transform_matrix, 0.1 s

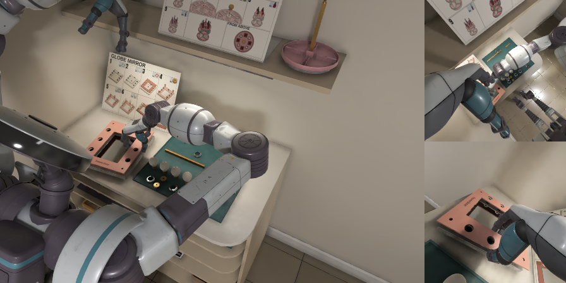R 624 169 51, -2 3 -100, -9 100 4, 49, tips 21 23 153, 34 92 155, 10 93 154. L 575 154 588, -68 0 -74, -71 27 65, 119, tips 21 14 152, 30 -130 154, 6 -130 154. Base. Camera -89 -512 1017, 65 28 -70, 42 -91 3
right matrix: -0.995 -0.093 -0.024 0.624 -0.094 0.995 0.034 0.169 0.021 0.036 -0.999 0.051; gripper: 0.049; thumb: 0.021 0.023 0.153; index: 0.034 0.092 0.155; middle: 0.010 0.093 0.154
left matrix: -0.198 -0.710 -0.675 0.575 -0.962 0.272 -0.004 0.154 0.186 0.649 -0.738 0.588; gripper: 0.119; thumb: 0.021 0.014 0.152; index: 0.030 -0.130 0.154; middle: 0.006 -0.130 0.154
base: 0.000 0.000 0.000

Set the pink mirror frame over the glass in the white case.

right matrix: -0.995 -0.093 -0.024 0.624 -0.094 0.995 0.039 0.169 0.020 0.041 -0.999 0.045; gripper: 0.034; thumb: 0.023 0.044 0.149; index: 0.033 0.081 0.153; middle: 0.009 0.082 0.151
left matrix: -0.198 -0.710 -0.675 0.575 -0.962 0.272 -0.004 0.154 0.186 0.649 -0.737 0.587
